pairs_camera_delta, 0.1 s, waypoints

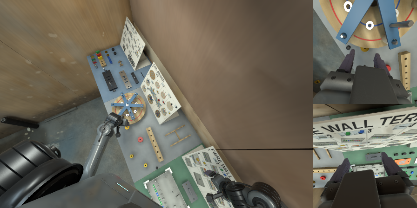R 314 428 627, 0 38 93, 52 79 -32, 94. L -248 151 872, 1 29 96, 99 10 -4, 58. Base. Head 29 68. Camera 969, 0 -38 -93

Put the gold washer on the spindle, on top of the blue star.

R: position x=+0 y=-1 z=+0 rotation rx=+0.0 ry=-0.3 rz=-0.2 | L: position x=+2 y=+26 z=+30 rotation rx=+0.8 ry=-0.7 rz=-3.0 | base forward=+1 left=+0 turn_left=+0.0 | head pan=-0.1 tilt=+0.0
